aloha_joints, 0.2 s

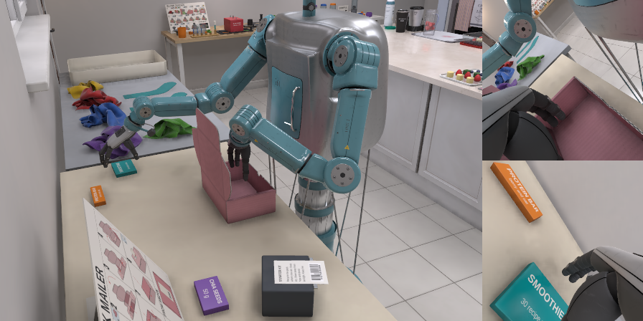R joints 40 12 -6 63 3 -60 -5, 627 -332 40, 0 -24 -97, 100 4 -1, 96, tips 15 -10 123, 21 104 125, 4 104 125. L joints 21 24 -31 123 61 -93 -39, 319 77 122, 0 0 -100, 6 100 0, 78, tips 15 -1 125, 21 -94 125, 4 -94 126. Torso joints 357. Base. Camera 745 1155 718, -33 -83 -44, -92 39 -3
[0.374, 0.425, -0.543, 2.155, 1.060, -1.625, -0.684, 0.81, 0.015, -0.001, 0.125, 0.021, -0.094, 0.125, 0.004, -0.094, 0.126, 0.691, 0.208, -0.113, 1.101, 0.045, -1.043, -0.079, 1.00, 0.015, -0.010, 0.123, 0.021, 0.104, 0.125, 0.004, 0.104, 0.125, 0.357, 0.000, 0.000, 0.000]

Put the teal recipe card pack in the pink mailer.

[0.374, 0.425, -0.543, 2.155, 1.060, -1.625, -0.684, 0.81, 0.015, -0.001, 0.125, 0.021, -0.094, 0.125, 0.004, -0.093, 0.126, 0.688, 0.200, -0.116, 1.027, 0.036, -0.964, -0.074, 0.88, 0.015, -0.001, 0.124, 0.021, 0.096, 0.126, 0.004, 0.099, 0.125, 0.357, 0.000, 0.000, 0.000]
